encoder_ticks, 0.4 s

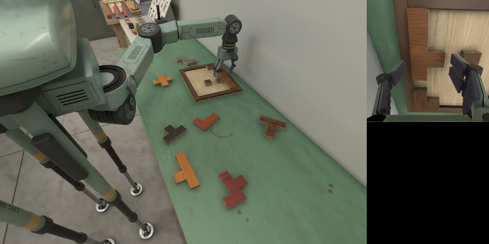R joints -59 100 91 74 80 91 79, 798 224 61, 0 0 -100, -100 8 0, 82. Torso joints 560. Base. Camera 279 -453 598, 25 61 -75, 92 -39 -2
1381,3188,3089,2890,2959,3086,2948,82,560,0,0,2048

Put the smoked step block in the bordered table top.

1243,3237,3047,3059,3013,2979,2703,120,560,0,0,2048
